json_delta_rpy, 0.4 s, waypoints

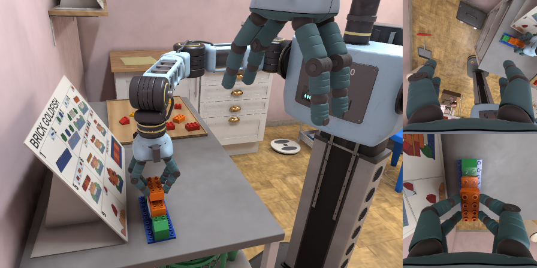R 568 -126 98, -1 1 -100, -94 34 1, 25, tips 19 -20 130, 19 21 131, -19 21 131, -19 -20 131. L 559 165 406, 0 0 -100, 0 -100 0, 112, tips 19 66 131, 19 -66 131, -19 -66 131, -19 66 131. Base. Camera 837 367 511, -56 -69 -45, -79 61 4

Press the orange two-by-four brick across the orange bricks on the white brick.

{"right": {"position": {"x": -0.2, "y": -0.2, "z": -7.8}, "rotation": {"roll": 0.3, "pitch": 0.3, "yaw": 0.0}, "grip": 0.09, "thumb": {"thumb_x": 0.0, "thumb_y": 18.2, "thumb_z": -6.4}, "index": {"index_x": 0.0, "index_y": -30.6, "index_z": -14.3}, "middle": {"middle_x": 0.0, "middle_y": -30.6, "middle_z": -14.6}, "ring": {"ring_x": 0.0, "ring_y": 30.2, "ring_z": -14.4}}, "left": {"position": {"x": -0.1, "y": 0.1, "z": 0.2}, "rotation": {"roll": 0.0, "pitch": -0.1, "yaw": 0.0}}, "base": {"forward": 0.0, "left": -0.2, "turn_left": 0.0}}
